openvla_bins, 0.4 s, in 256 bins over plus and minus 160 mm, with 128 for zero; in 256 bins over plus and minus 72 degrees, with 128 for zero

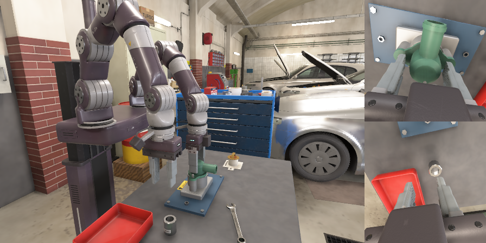R -51 160 580, 2 97 23, 91 8 -40, 40. L 54 157 763, 2 97 22, -40 21 -89, 66. Base. Camera 433, -2 -97 -23

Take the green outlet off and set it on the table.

128 128 128 128 128 128 109 128 129 128 128 128 128 72 128 128 128
